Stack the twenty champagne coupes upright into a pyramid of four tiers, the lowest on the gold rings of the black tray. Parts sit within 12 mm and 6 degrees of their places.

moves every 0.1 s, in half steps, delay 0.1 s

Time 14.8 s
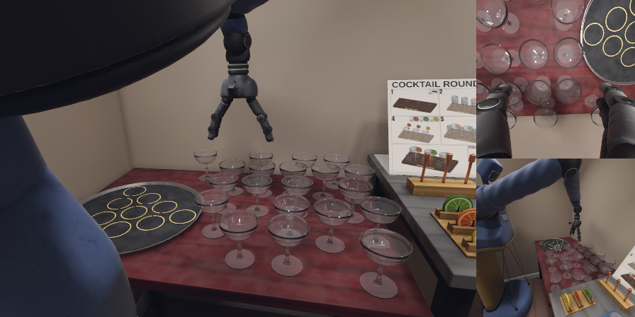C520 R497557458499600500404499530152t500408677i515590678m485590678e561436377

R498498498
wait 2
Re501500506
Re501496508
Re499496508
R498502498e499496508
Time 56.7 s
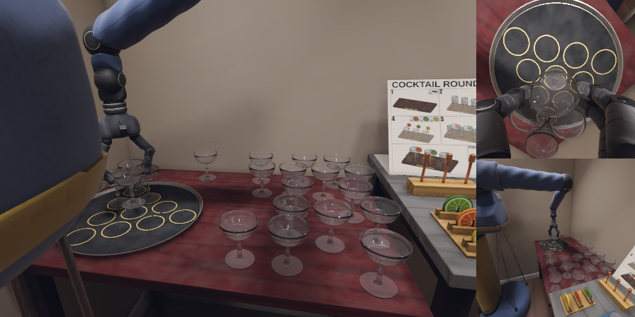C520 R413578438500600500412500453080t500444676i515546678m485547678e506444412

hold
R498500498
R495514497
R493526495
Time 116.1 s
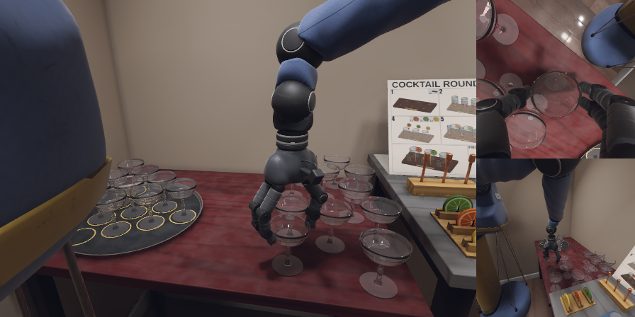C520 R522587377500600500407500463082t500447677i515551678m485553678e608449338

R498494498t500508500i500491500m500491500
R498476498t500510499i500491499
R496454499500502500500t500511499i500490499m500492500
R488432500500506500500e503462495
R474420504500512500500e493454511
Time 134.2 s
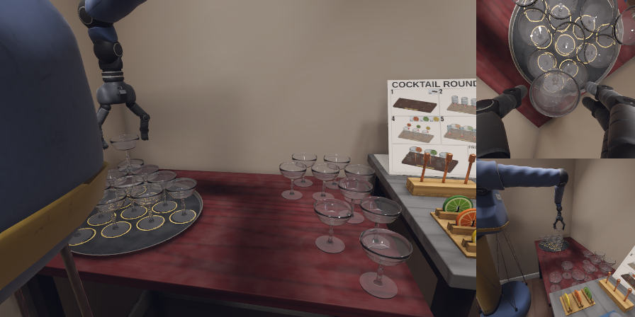C520 R404559465500600500417500445103t500436677i515562678m485563678e490432413

R506442497500506500500e507462495
R518428498500518500500
R544436496500526500500
R574458498500530500500e563470489
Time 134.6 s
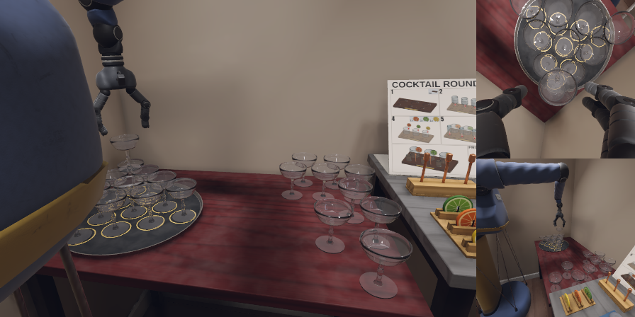C520 R407547465500600500412500452104t500436677i515562678m485563678e493425412

R595484499500532500500e572466484
R601500498500532500500e577488485
R600512496498532500500e581512487
R596518497498532500500e581520485
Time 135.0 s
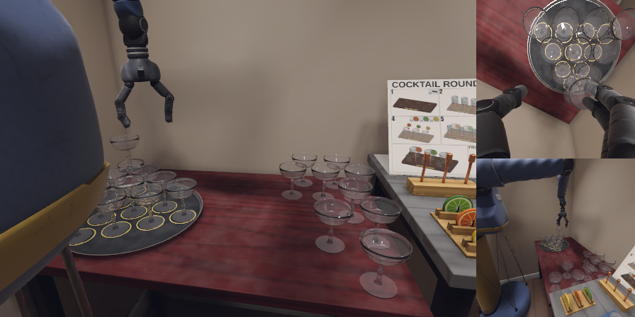C520 R427544465500600501403500475104t500436677i515562678m485563678e510419408

R596522497500532500500e578524483
R596522497500532498500e576526481
R596520497500532498500e572524480
R594522497500532500500e570526478
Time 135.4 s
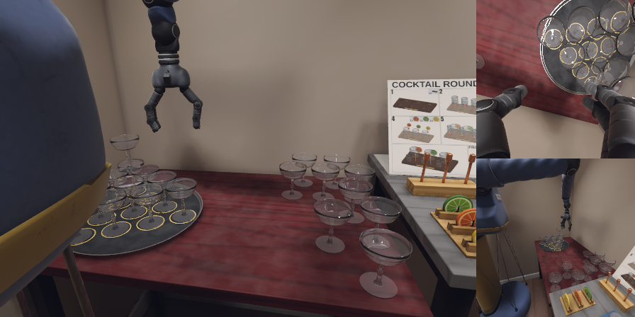C520 R449549464500600500400500499104t500436677i515562678m485563678e528423404

R594522497500532500500e571522474
R596522497500532498500
R596520497500532498500
R596520497500532500500
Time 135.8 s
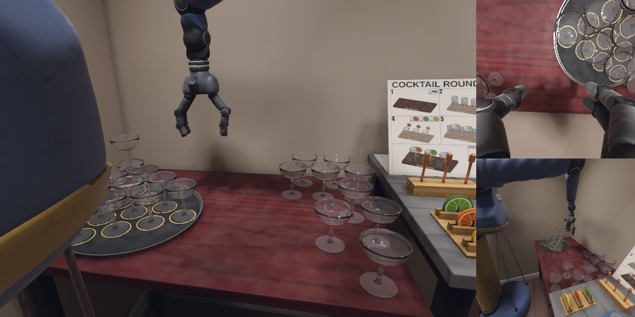C520 R471555464500600500403500524104t500436677i515562678m485563678e545427398

R596520497500532500500e564522467
R596520497500532500500e556516468
R594520497500532498500
R594520497500532498500
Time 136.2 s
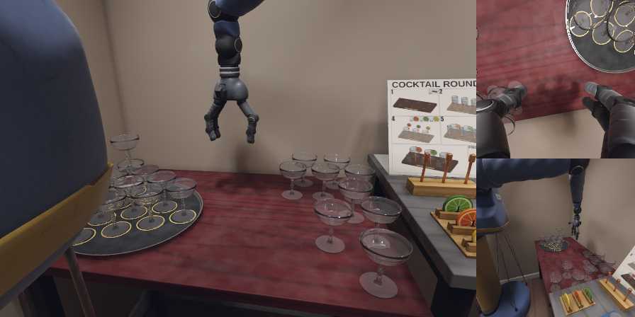C520 R493560463500600500412500547104t500436677i515562678m485563678e559431390

R594520497500532500500
R596520497502532500500e550522465
R596522497502530498500e546520465
R594524497500530498500e538526470
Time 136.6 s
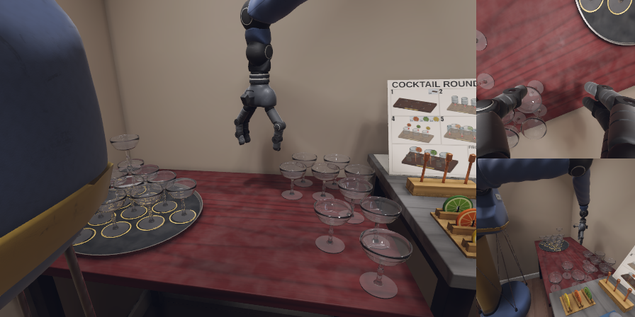C520 R515565463500600500426500567104t500436677i515562678m485563678e571435382

R591530498500532500500e536530471
R585532500502532500500e533528473
R568538497500528498500
R546538498500520498500
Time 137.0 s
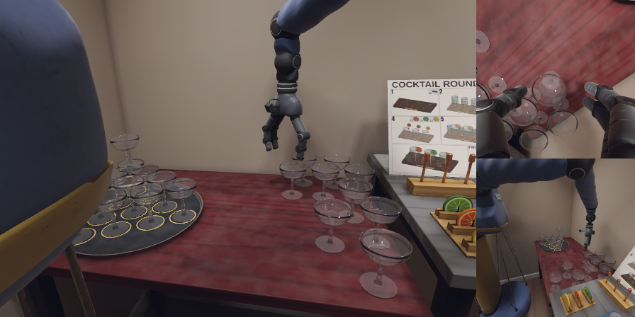C520 R535572463500600500444500583104t500436677i515562678m485563678e580441375

R522532497502510500500
R508510499502504500500
R500498498
hold
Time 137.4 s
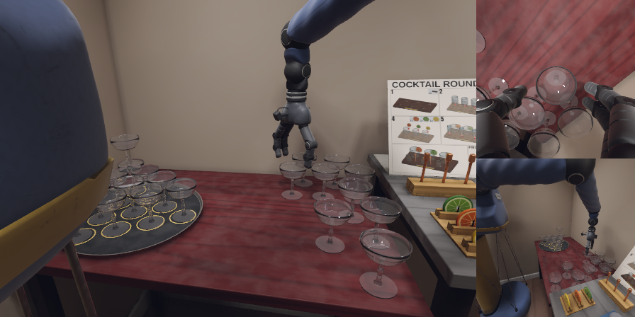C520 R540578463500600500450500587104t500436677i515562678m485563678e582445373

hold
R495518497t500507500i500495500m500495500
R495538495
R495542497m500495500
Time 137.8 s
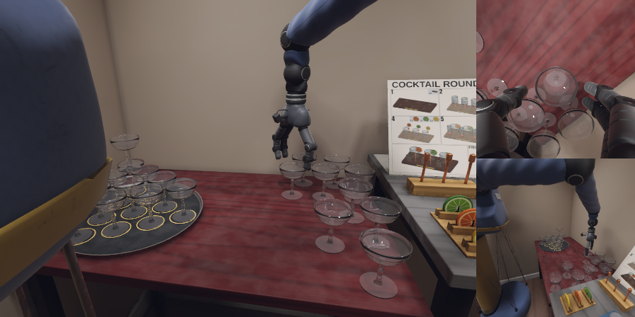C520 R539581462500600500450500587099t500439677i515560678m485561678e581446374

R496530499t500502500i500495500m500495500
R495516497i500495500m500495500
Ri500495500m500495500
Rt500502500i500495500m500495500
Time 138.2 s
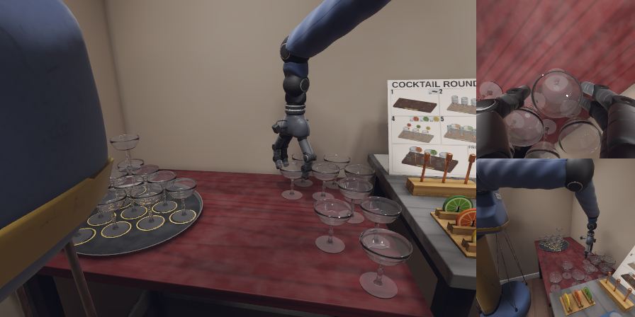C520 R539587462500600500450500587090t500443677i515555678m485555678e580451374

Rt500503500i500495500m500495500
Rt500504500i500495500m500495500
Rt500505500i500495500m500501500
Rt500500499i500499500m500501500
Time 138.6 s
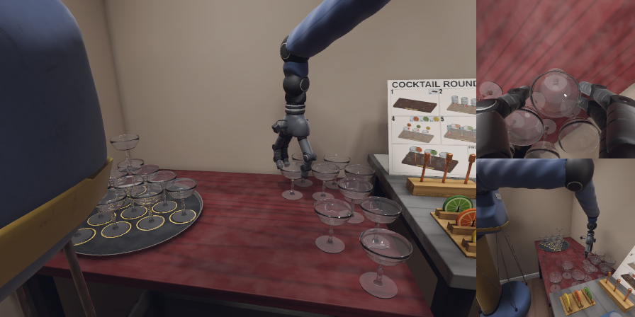C520 R539587462500600500450500587083t500445677i515550678m485551678e581451374

Rt500503500i500497500m500497500
Rt500507500i500494500m500493500
Rt500510499i500492499m500491499
Rt500510499i500492499
R498492500t500511499i500490499m500491499
R498474500
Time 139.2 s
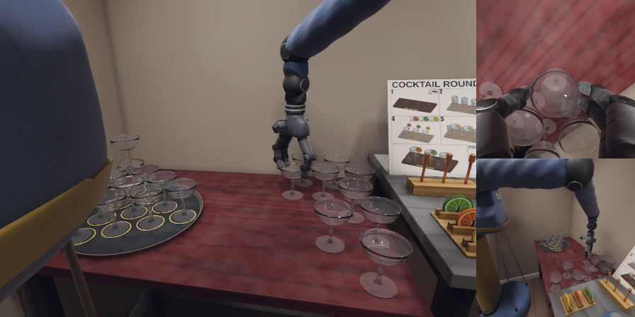C520 R539587462500600500450500587080t500447676i515549678m485550678e581451374

R496452499i500491499e502478500
R487430496500496500500
R475418493500494498500
R450418491500492498500e493456507
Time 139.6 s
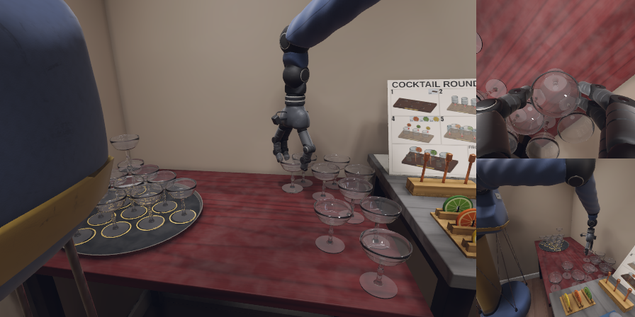C520 R538579462500600500449500586080t500447676i515549678m485550678e582446373

R426426488498490500500e484460514
R411438486498490500500e475470522
R403450483498490500500e469480526
R399458484498490500500e464486531
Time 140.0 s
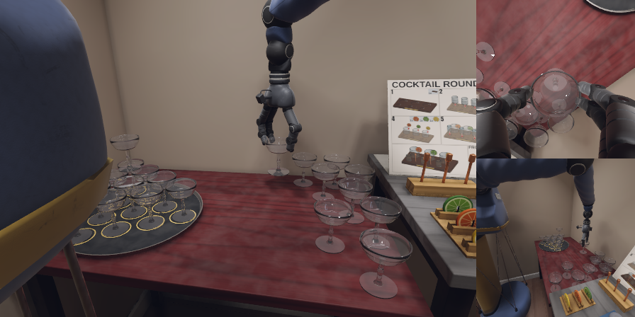C520 R524563460500600501443500582080t500447676i515549678m485550678e579437375

R397464484500492500500e458482534
R397466482500492500500e447456538
R397466482500490500500e443454538
R397462482500490500500
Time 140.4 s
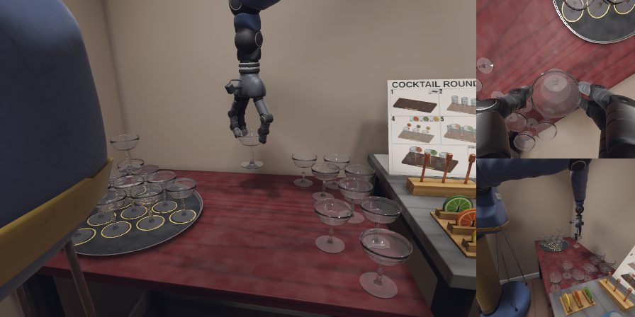C520 R502556456500600501438500578079t500447676i515549678m485550678e570429382

R397464482498490500500
R397466482498490500500
R397468482500490500500e438478535
R397466482500490502500e428450532
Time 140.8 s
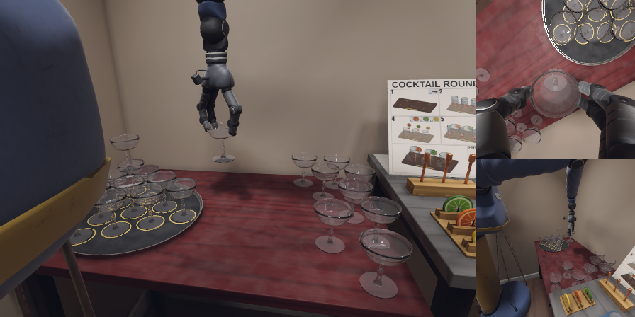C520 R480548453501600500432500573079t500447676i515549678m485550678e558425390

R395464482500490502500e425452530
R397464484500492500500e429474530
R397466482498492500500e429488530
R399468482498490500500e429490528
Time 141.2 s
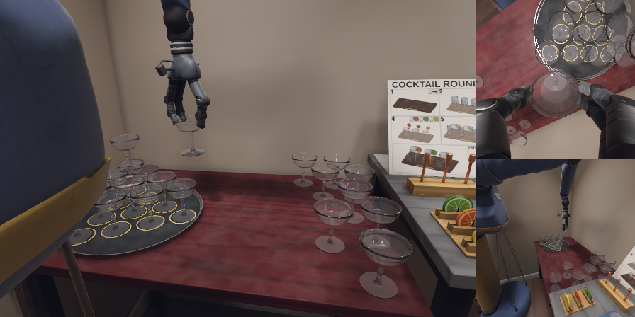C520 R457541450501600501427500568079t500447676i515549678m485550678e542415397

R397466482500490500500e431484524
R397466482500490502500e426486522
R397466482500490502500e426488520
R397464484500490500500e418484519
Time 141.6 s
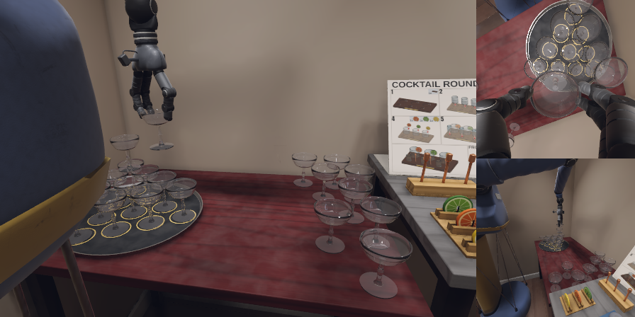C520 R435535446500600500422500563079t500447676i515549678m485550678e526411402

R397466482500492500500e405456511
R395470482500492500500e404456507
R399480482500490500500e412480508
R419520485500490502500e431520516
